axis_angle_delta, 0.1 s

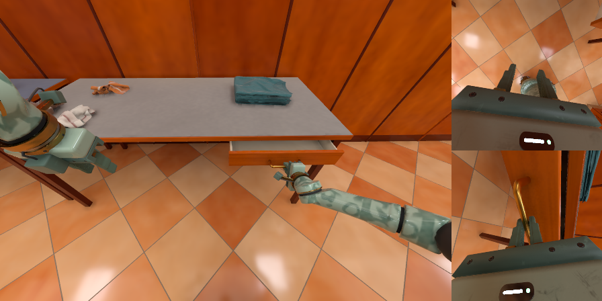R 659 -277 674, 89 0 -46, 46 1 89, 12. L 439 294 942, 27 0 -96, 1 -100 0, 44. Base. Head 0 45. Camera 221 0 1217, 71 0 -71, 0 -100 0

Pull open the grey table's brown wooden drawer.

right position: -2.3 0.0 0.0; rotation: 0.97 0.23 0.03 0.6; gripper: 0.0
left position: -0.1 0.0 0.0; rotation: 0.17 -0.98 0.05 0.1
base: 0.0 0.0 0.0
